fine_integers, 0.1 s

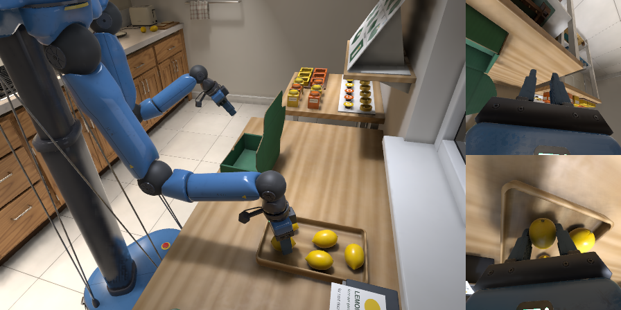R 517 -412 32, 18 0 -98, -2 100 0, 48. L 503 259 141, 57 0 -82, 0 100 0, 30. Base. Camera 306 -951 728, 13 82 -56, 98 -19 -6
51734,-41164,3187,-278,29614,24,4841,50289,25916,14111,0,25330,17,2956,0,0,0

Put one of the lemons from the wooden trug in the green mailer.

51198,-40889,7030,41,29198,-230,4592,50308,25910,14103,0,25333,19,2956,0,8,4
